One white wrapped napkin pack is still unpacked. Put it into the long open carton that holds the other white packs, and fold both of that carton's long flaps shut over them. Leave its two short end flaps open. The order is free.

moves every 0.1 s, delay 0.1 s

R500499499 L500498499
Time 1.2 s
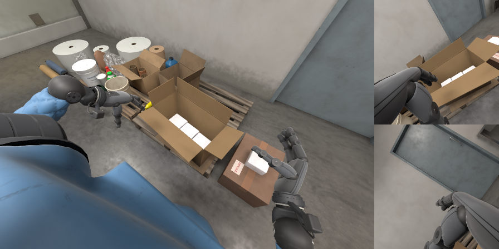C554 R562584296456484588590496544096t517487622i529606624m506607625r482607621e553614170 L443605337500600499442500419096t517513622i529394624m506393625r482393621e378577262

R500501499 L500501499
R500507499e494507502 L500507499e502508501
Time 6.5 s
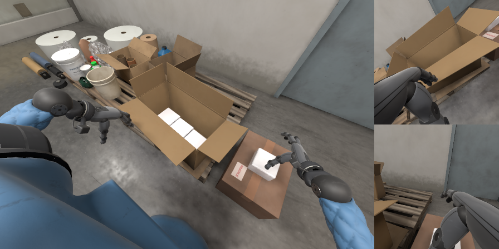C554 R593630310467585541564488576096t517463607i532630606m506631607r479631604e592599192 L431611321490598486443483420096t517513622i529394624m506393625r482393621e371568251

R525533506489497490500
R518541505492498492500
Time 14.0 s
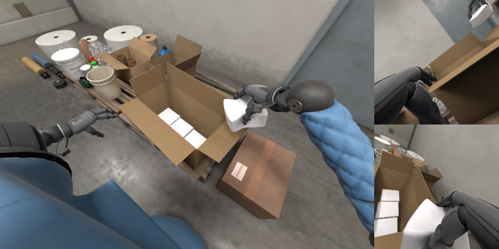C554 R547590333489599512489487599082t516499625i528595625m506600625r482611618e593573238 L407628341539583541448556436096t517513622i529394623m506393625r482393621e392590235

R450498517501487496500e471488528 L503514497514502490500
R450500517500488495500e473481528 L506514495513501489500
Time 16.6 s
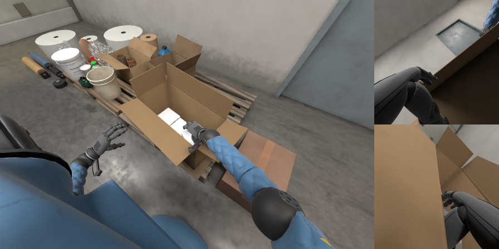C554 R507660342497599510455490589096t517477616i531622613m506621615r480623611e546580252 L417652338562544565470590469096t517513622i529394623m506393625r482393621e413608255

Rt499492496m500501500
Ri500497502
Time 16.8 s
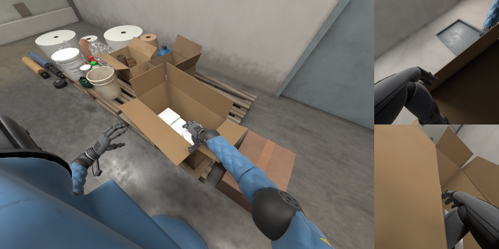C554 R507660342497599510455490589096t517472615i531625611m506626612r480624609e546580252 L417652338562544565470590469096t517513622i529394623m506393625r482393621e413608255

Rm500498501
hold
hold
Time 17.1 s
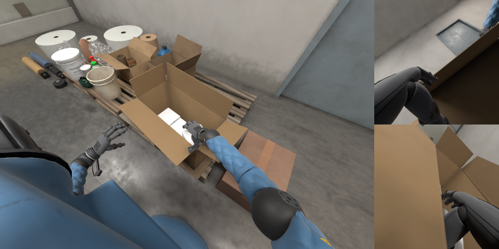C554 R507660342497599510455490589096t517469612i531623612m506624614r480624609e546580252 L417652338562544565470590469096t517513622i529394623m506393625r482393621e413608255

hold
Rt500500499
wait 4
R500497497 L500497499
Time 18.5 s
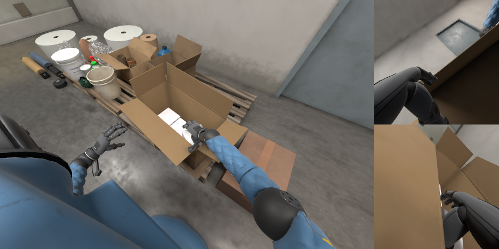C554 R507659342497599510455490589096t517469612i531623612m506624614r480624609e547580252 L417651338562544565470590469096t517513622i529394623m506393625r482393621e413608254

R501465497t500502502i500499500m500499500
R500457498t500506504i500497502m500498501r501495504
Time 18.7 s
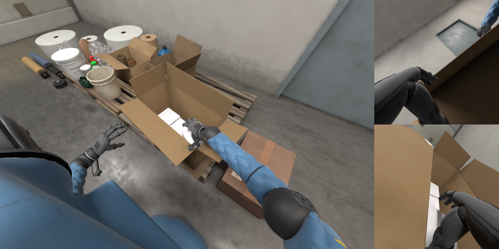C554 R507650342498599510455490589096t517471613i531622613m506622615r480622611e556579252 L417651338562544565470590469096t517513622i529394623m506393625r482393621e413608254

R500451499t500503502i500496503m500496503
R501447501500501500500t500503502i500500501m500500501r500496503
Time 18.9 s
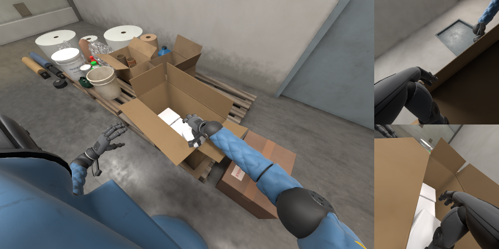C554 R507643342498599510455490589096t517473615i531621614m506622614r481620612e559578252 L417651338562544565470590469096t517513622i529394623m506393625r482393621e413608254

R506448501501506501500t499505503i500497502m500498501r500497502e521483504
R513453502502511503500t500501501i500496503m500496503r500496503e521486502
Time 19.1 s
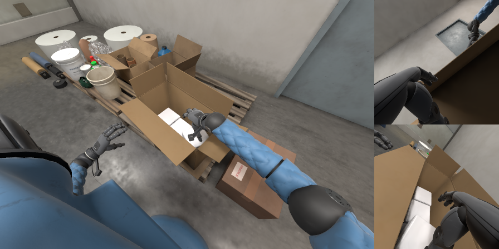C554 R508631342498599511457489589096t517474616i531620615m506621616r481618614e564575253 L417651338562544565470590469096t517513622i529394623m506393625r482393621e413608254

R518462503503515504500t500501500i499495504r500496503e521486501
R521469504503516504500t500502500i499495503m500496503r500495503e518487500
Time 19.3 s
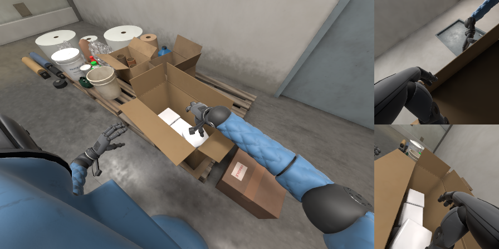C554 R511622343496599513466486593096t517477617i530617617m506619618r481616616e569571253 L417651338562544565470590469096t517513622i529394623m506393625r482393621e413608254

R521472504503517504500t500506502i499493504m500495503r501495503e516485501
R521473505503517505500i499493504m500495503r501495503e513487501
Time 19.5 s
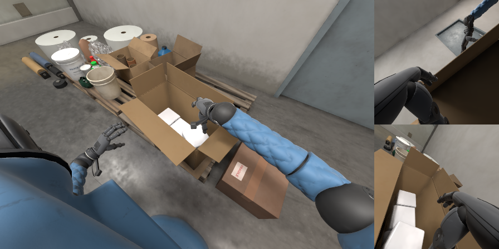C554 R516616344495599516479483596096t517478617i530614619m506616619r481613618e573568253 L417651338562544565470590469096t517513622i529394623m506393625r482393621e413608254

R522474506503517504500t500503502m500495503r500495503e511489500
R523473507503517504500t500504502i499494503m500495503r501495502e510485502
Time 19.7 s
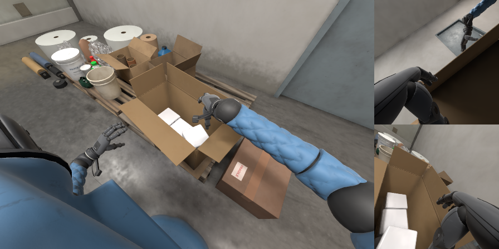C554 R521610346494598519492481598096t517482619i529610622m506613621r482610620e577565253 L417651338562544565470590469096t517513622i529394623m506393625r482393621e413608254

R525473509503517504500t500504502m500495503r500496501e508485502
R528476512503516504500t500505503i499495502m500495502r500495500e506485503
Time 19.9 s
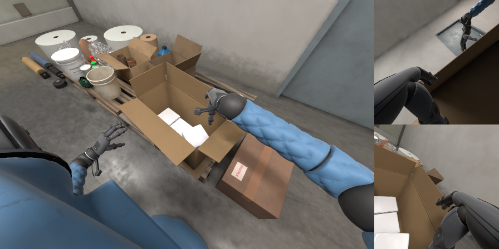C554 R526604348494597522506478597096t517483620i529607623m506610623r482607621e579562253 L417651338562544565470590469096t517513622i529394623m506393625r482393621e413608254

R532485521502511503500i500496501m500495501e501487504
R534496530501507501500t500504502i500495501m500495500r500495500e493492506
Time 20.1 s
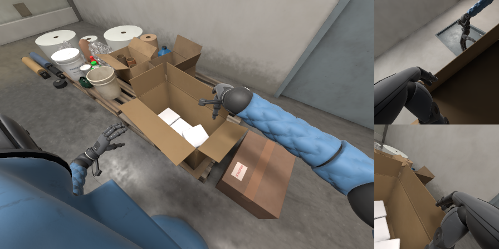C554 R532600351493597525517477596096t517486621i529604624m506607625r482604621e581559254 L417651338562544565470590469096t517513622i529394623m506393625r482393621e413608254

R528512527t500505502m500495500e486501506
R517525519t500507502i500495500m500495500r500495500e484509504
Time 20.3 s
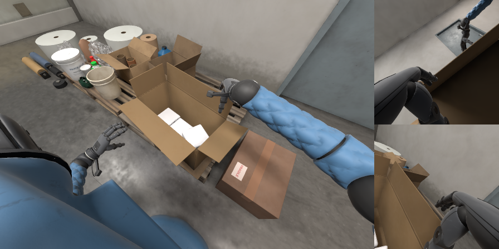C554 R539601358494597525521477595096t517488622i529601625m506604625r483601621e580556255 L417651338562544565470590469096t517513622i529394623m506393625r482393621e413608254

R503532504501500500500m500495500e487516500
R489531490t500506501i500496500m500495500r501495500
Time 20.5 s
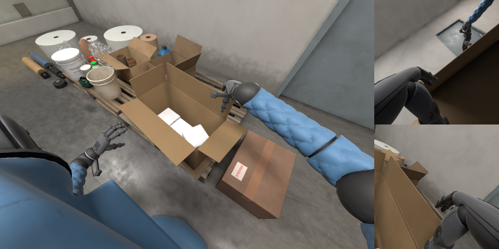C554 R542607362494597525522477595090t517492623i528598625m506601625r483599621e577558256 L417651338562544565470590469096t517513622i529394623m506393625r482393621e413608254

R479519479502500500500t500505500i500497500m500495500r500496500
R473510473i500501500m500495500r500495500
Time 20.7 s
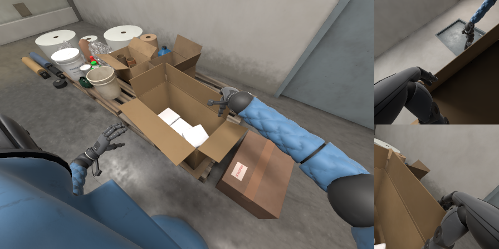C554 R539614359494596526522476595085t517496624i528596625m506597624r483596621e575562255 L417651338562544565470590468096t517513622i529394623m506393625r482393621e413608254

R471508472502500499500t499503499m500496500r500497500
R472512472t499500500i500499500m500499500r500497500e499515493
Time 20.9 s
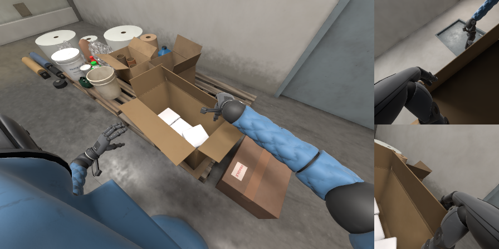C554 R533615353494596527522475594081t517498624i528596625m506594624r483593621e576566253 L417651338562544565470590469096t517513622i529394623m506393625r482393621e413608254

R475519475502500500500t500506501i500494500m500499500r500497500e496516493
R479525478t500514502i499490501m500497500r500497500
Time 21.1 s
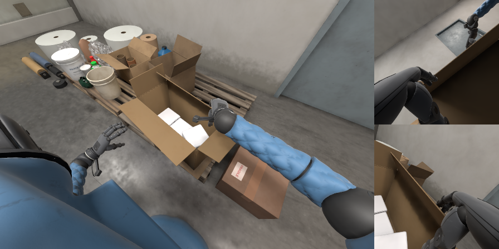C554 R527619347494596529522473594079t517499624i528596625m506593624r483592621e576569251 L417651338562544565470590469096t517513622i529394623m506393625r482393621e413608254

R484529483501499500500t501523500i499486501m500493500r500497500
R489528488501499499500t501520499i499488500m500493500r500502500 L502499501
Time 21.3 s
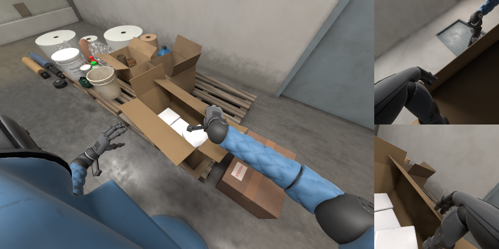C554 R523625343494595530522472594067t517507625i527590625m506592624r484590621e575574249 L417651338562544565470590469096t517513622i529394623m506393625r482393621e413608254

R494523493501500499500t500490498i500505499m500502500 L508501507
R498513497501500500500t499484499i501507499m500503500r500501500 L515502514
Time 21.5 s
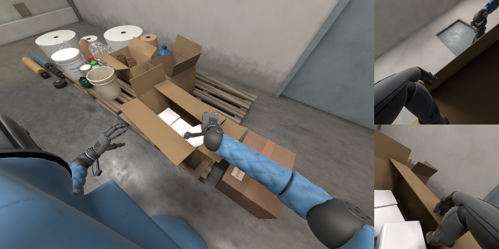C554 R521631341495595530521471593047t518520624i527581625m506587625r483591621e573578248 L417652339562544565470590469096t517513622i529394623m506393625r482393621e413608255

R500492498t499479499i501513499m500508500r500505500 L520498520499499500500
R501473497t500484499i501513500m500513500r499509500 L522491522498499501500
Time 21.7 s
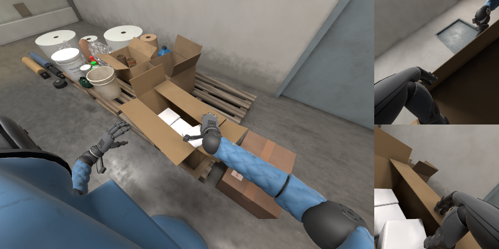C554 R521632340495595531521471593071t517503624i528591625m506592624r483592621e572580246 L422652344562544565470590468096t517513622i529394623m506393625r482393621e416609257

R504459493t500484498i501512500m500517500r499512500 L518476517497500503500
R507455485i501507499m500512500 L512462512495500505500
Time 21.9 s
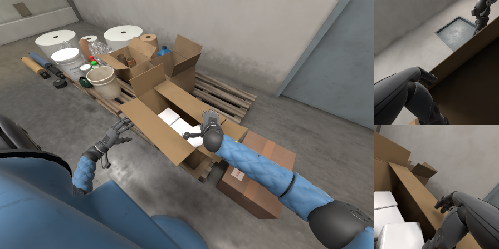C554 R521624339495595531521470593092t517493623i529601625m506602625r483600621e576577247 L427648348561547564468588466096t517513622i529394623m506393625r482393621e418610255

R510456478t500494499i500505499m500505500r499506500 L510455510493500507500
R512460473r500504500e527487492 L513456512492500508500e484492481
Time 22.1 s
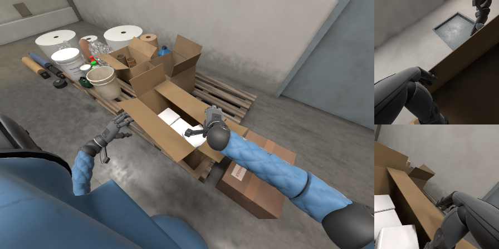C554 R523616336495595531521470593096t517489622i529602625m506607625r482604621e578576246 L428641350559552562465586462096t517513622i529394623m506393625r482393621e418610252

R514463471e527486491 L517460517491500509500
R514464472e525487490 L521465521490500510500
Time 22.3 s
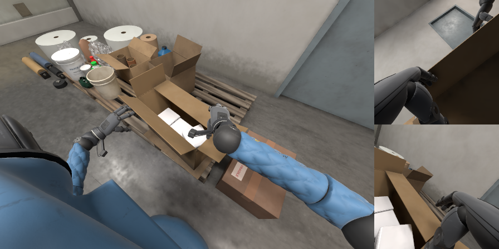C554 R526608330495595532521470593096t517487622i529605624m506607625r482606621e584573244 L431633353555560558459580456096t517513622i529394623m506393625r482393621e414608247

R511471477e518490492 L524475524489500511500
R507480483e512493495 L526485526488500512500
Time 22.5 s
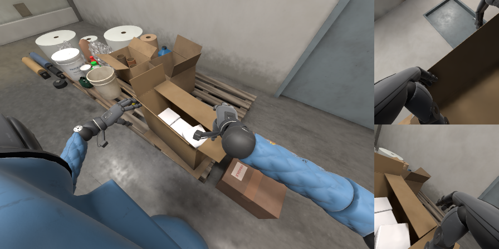C554 R529601325495595532521470593096t517487622i529606623m506607625r482607621e590571242 L436627358550569552453572450096t517513622i529394624m506393625r482393621e408605248

R504489491 L527496527488500512500
L526506526488500511500
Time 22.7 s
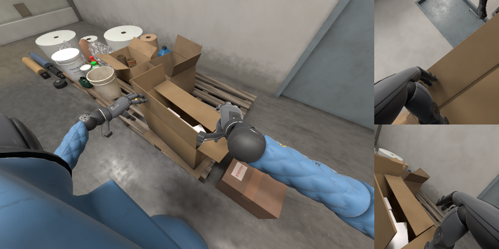C554 R530598322495595531521470593096t517487622i529606623m506607625r482607621e593569241 L441625364543578545446562443096t517513622i529394623m506393625r482393621e400601253

L521517522489500510500
L515524517491500509500
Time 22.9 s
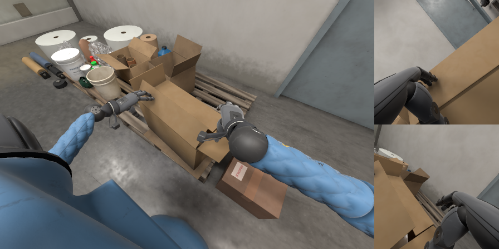C554 R530597321495595531521471593096t517487622i529606623m506607625r482607621e593568241 L447628369537585538442552438096t517513622i529394623m506393625r482393621e395598262

L509522509494500507500
L504516503496500505500
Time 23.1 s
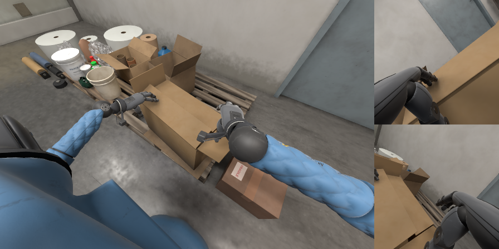C554 R530597321495595531521471593096t517487622i529606623m506607625r482607621e593568241 L449635373530590531438544434096t517513622i529394623m506393625r482393621e395597271

L501508500
hold
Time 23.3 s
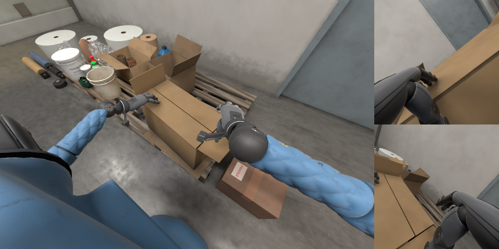C554 R530597321495595531521471593096t517487622i529606623m506607625r482607621e593568241 L450637373528591530438541434096t517513622i529394623m506393625r482393621e396597271

hold
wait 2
R500499499
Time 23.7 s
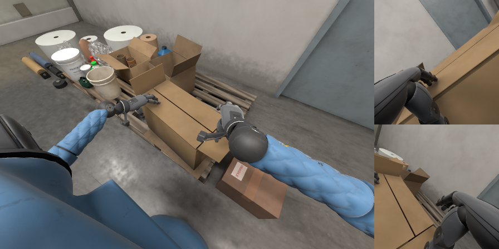C554 R530597321495595531521471593096t517487622i529606623m506607625r482607621e593568241 L450637373528591530437541434096t517513622i529394623m506392624r482393621e396597272

hold
R500499500
hold
R500499499
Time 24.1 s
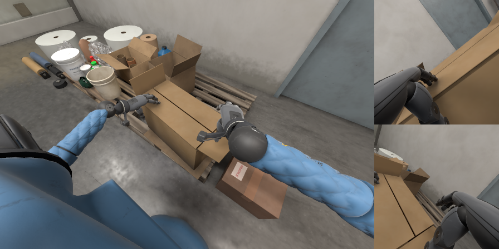C554 R530597322495595531521471593096t517487622i529606623m506607625r482607621e593569241 L450637373528591530437541434096t517513622i529394623m506392624r482393621e396597272

Lm500501500
L500490499
L500474499e496496503
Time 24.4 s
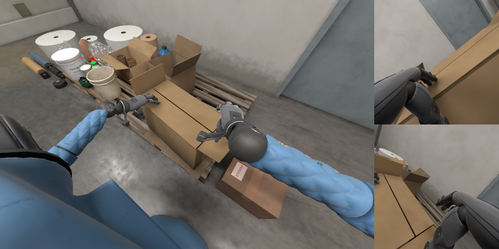C554 R530598322495595531521471593096t517487622i529606623m506607625r482607621e593569241 L450637373528591530437541434096t517513622i529394623m506392624r482393621e396597272

L495460495500500501500e490492500
L488454486e484488493
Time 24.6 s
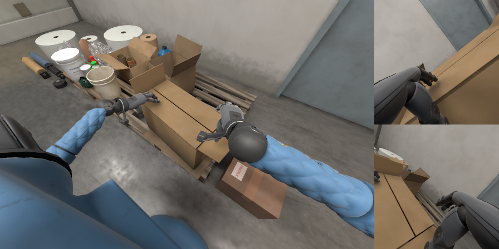C554 R530598322495595531521471593096t517487622i529606623m506607625r482607621e593569241 L450633373528591530438541434096t517513622i529394623m506393624r482393621e395596271

L481456478
L475461473
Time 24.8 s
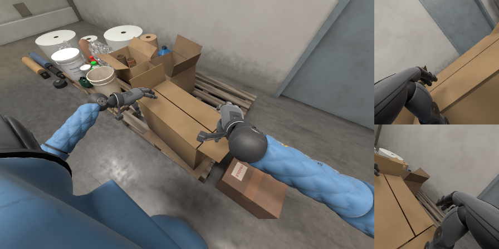C554 R530598322495595531521471593096t517487622i529606623m506607625r482607621e593569241 L447623370527591530437540434096t517513622i529394623m506393624r482393621e391594269

L476468474
L481476479
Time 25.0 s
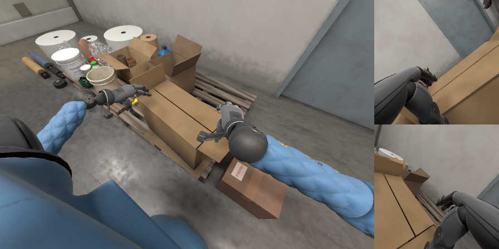C554 R530598322495595531521471593096t517487622i529606623m506607625r482607621e593569241 L442615364527591530437541434096t517513622i529394623m506393624r482393621e386590264

L488485487
L495492494
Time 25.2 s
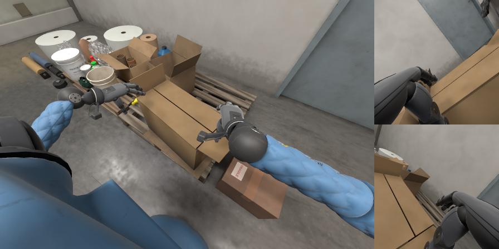C554 R530598322495595531521471593096t517487622i529606623m506607625r482607621e593569241 L437609360527591530437541434096t517513622i529394623m506393624r482393621e384588259

L499497498
hold
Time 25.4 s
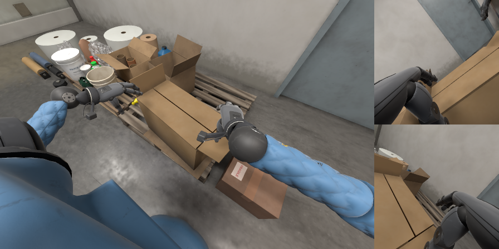C554 R530598322495595531521471593096t517487622i529606623m506607625r482607621e593569241 L436608358528591530437541434096t517513622i529394623m506393624r482393621e383587258

hold
hold
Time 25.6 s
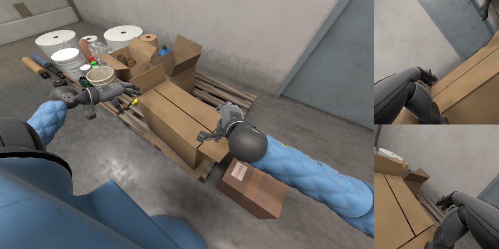C554 R530598322495595531521471593096t517487622i529606623m506607625r482607621e593569241 L436608358528591530437541434096t517513622i529394623m506393624r482393621e383587258

hold
hold
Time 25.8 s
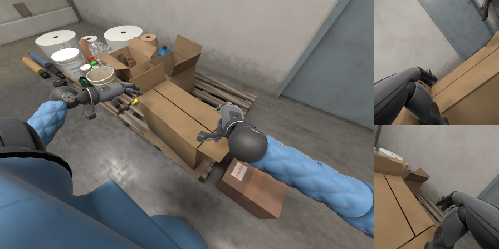C554 R530598322495595531521471593096t517487622i529606623m506607625r482607621e593569241 L436608358528591530437541434096t517513622i529394623m506393624r482393621e383587258

hold
hold
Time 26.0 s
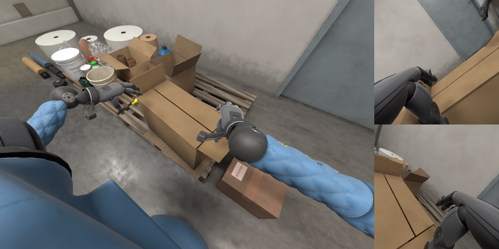C554 R530598322495595531521471593096t517487622i529606623m506607625r482607621e593569241 L436608358528591530437541434096t517513622i529394623m506393624r482393621e383587258

hold
hold
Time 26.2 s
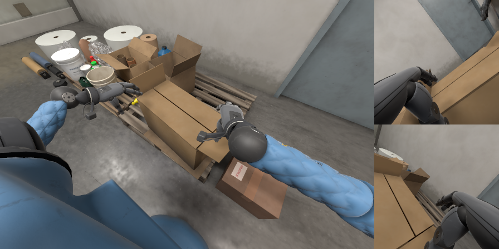C554 R530598322495595531521471593096t517487622i529606623m506607625r482607621e593569241 L436608358528591530437541434096t517513622i529394623m506393624r482393621e383587258

done
